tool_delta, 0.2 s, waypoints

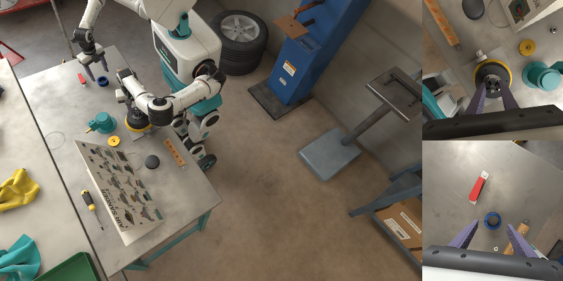R -526 1128 982, 0 100 0, 60 0 80, 82. L -287 1107 732, 0 100 0, -96 0 -26, 37. Base. Camera 1203, 7 88 46, 100 -8 0

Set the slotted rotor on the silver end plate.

R501500499499500501500 L500500501500500501509 B500500499
